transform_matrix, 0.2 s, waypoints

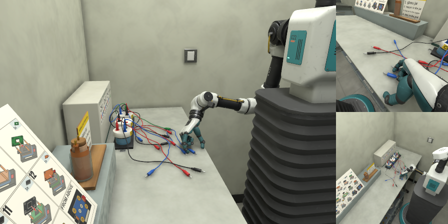R 371 -144 10, -21 44 -87, 91 42 0, 44, tips 16 6 119, 15 86 120, 7 44 74, -10 40 66, -21 39 59. Base. Camera 600 789 512, -11 -94 -33, -99 12 0
matrix: -0.370 0.906 -0.205 0.371 0.791 0.423 0.441 -0.144 0.487 0.001 -0.874 0.010; gripper: 0.044; thumb: 0.016 0.006 0.119; index: 0.015 0.086 0.120; middle: 0.007 0.044 0.074; ring: -0.010 0.040 0.066; little: -0.021 0.039 0.059
base: 0.000 0.000 0.000

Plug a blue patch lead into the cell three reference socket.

matrix: -0.369 0.906 -0.206 0.382 0.792 0.423 0.441 -0.138 0.487 0.000 -0.874 0.009; gripper: 0.043; thumb: 0.015 0.008 0.118; index: 0.015 0.085 0.118; ring: -0.010 0.040 0.065; little: -0.022 0.039 0.059
